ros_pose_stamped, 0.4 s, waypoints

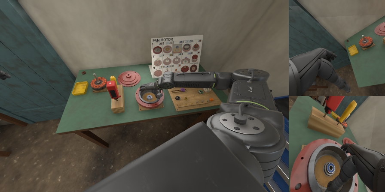R 460 -245 48, 2 1 -100, 84 54 2, 81, tips 12 -31 89, 17 108 91, 2 110 92, -10 109 89, -25 103 72. L 501 271 351, 0 0 -100, -100 0 0, 81, tips 13 10 103, 18 -89 104, 3 -90 105, -11 -90 102, -24 -88 86. Base. Camera 117 -32 570, 53 -28 -80, -46 -89 0
right_pose: {position: {x: 0.4601, y: -0.2452, z: 0.0484}, orientation: {x: 0.480, y: 0.877, z: 0.007, w: 0.006}}
right_gripper: {position: 0.0806}
right_thumb: {thumb_x: 0.0116, thumb_y: -0.0307, thumb_z: 0.0892}
right_index: {index_x: 0.0173, index_y: 0.1084, index_z: 0.0912}
right_middle: {middle_x: 0.0022, middle_y: 0.1103, middle_z: 0.0917}
right_ring: {ring_x: -0.0104, ring_y: 0.1092, ring_z: 0.0895}
right_little: {little_x: -0.0252, little_y: 0.1035, little_z: 0.0720}
left_pose: {position: {x: 0.5013, y: 0.2711, z: 0.3515}, orientation: {x: 0.707, y: -0.707, z: -0.001, w: 0.000}}
left_gripper: {position: 0.0806}
left_thumb: {thumb_x: 0.0127, thumb_y: 0.0103, thumb_z: 0.1033}
left_index: {index_x: 0.0177, index_y: -0.0891, index_z: 0.1042}
left_middle: {middle_x: 0.0033, middle_y: -0.0896, middle_z: 0.1052}
left_ring: {ring_x: -0.0105, ring_y: -0.0901, ring_z: 0.1021}
left_little: {little_x: -0.0237, little_y: -0.0879, little_z: 0.0857}
base: {forward: 0.0000, left: 0.0000, turn_left: 0.000}

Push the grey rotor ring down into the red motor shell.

right_pose: {position: {x: 0.4585, y: -0.2467, z: 0.0361}, orientation: {x: 0.481, y: 0.877, z: 0.009, w: 0.006}}
right_thumb: {thumb_x: 0.0136, thumb_y: -0.0268, thumb_z: 0.0932}
right_index: {index_x: 0.0177, index_y: 0.1074, index_z: 0.0920}
right_middle: {middle_x: 0.0037, middle_y: 0.1003, middle_z: 0.0964}
right_ring: {ring_x: -0.0102, ring_y: 0.1090, ring_z: 0.0889}
right_little: {little_x: -0.0252, little_y: 0.1040, little_z: 0.0707}
left_pose: {position: {x: 0.5018, y: 0.2705, z: 0.3514}, orientation: {x: 0.707, y: -0.707, z: -0.001, w: 0.000}}
base: {forward: -0.0001, left: 0.0000, turn_left: 0.000}
